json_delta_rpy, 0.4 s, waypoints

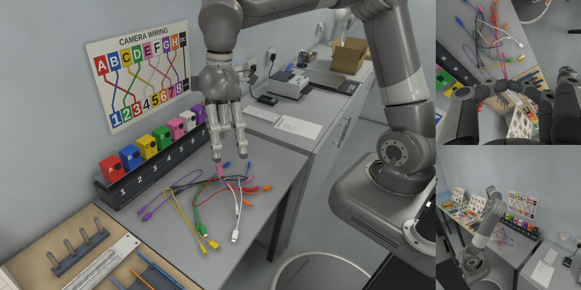R 414 361 1182, -5 10 -99, -92 37 8, 0, tips 0 -12 159, 30 108 170, 0 8 161, -30 94 177. Base. Camera 1 725 1558, 59 -54 -60, -67 -75 1

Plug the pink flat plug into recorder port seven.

{"arm": {"position": {"x": -1.8, "y": 10.7, "z": 29.0}, "thumb": {"thumb_x": 0.0, "thumb_y": 10.9, "thumb_z": -7.0}, "index": {"index_x": 0.0, "index_y": -0.6, "index_z": 0.7}, "middle": {"middle_x": 0.0, "middle_y": -16.7, "middle_z": -10.8}, "ring": {"ring_x": 0.0, "ring_y": 0.5, "ring_z": -0.7}}}
